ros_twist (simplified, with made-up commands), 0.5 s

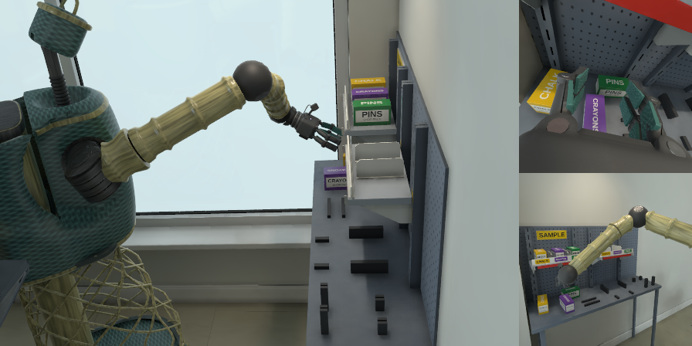R 934 -87 953, 68 -57 -46, -64 -77 1, 65. Base. Camera -29 -1779 1898, 31 82 -48, 91 -40 -9

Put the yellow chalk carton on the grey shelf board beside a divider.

twist: {linear: {x: 0.165, y: 0.083, z: -0.097}, angular: {x: -0.02, y: -0.02, z: -0.01}}
gripper: {position: 0.066}
cmd_vel: {linear: {x: 0.000, y: 0.000}, angular: {z: 0.000}}
